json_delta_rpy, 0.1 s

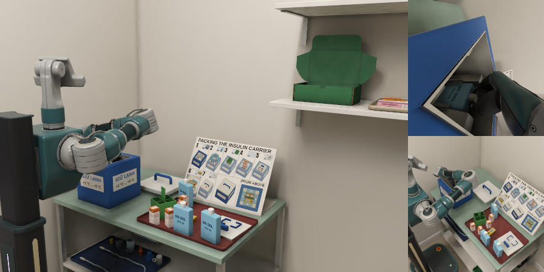R 431 94 148, 2 -57 -82, 100 1 2, 7, tips 15 32 124, 16 62 125, 7 45 63, -10 42 56, -22 42 51. Base. Camera -717 -1089 677, 83 52 -22, 53 -85 2

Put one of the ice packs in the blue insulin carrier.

{"arm": {"grip": 0.09}}
